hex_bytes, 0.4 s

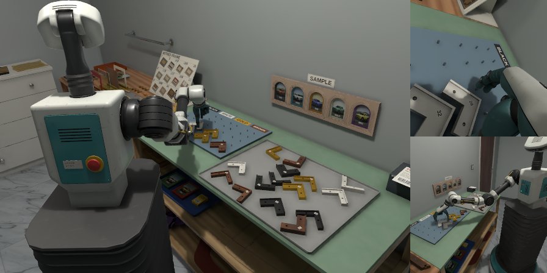R -73 699 1474, 0 100 3, 9 -3 100, 84, tips 15 -3 124, 24 95 126, 6 97 125, -10 40 64, -21 38 57. Base. Camera 754, -3 47 88, 100 6 0

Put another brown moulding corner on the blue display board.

8067F97E48008008002238008008008008008008008008008008008007FA80D815800800800
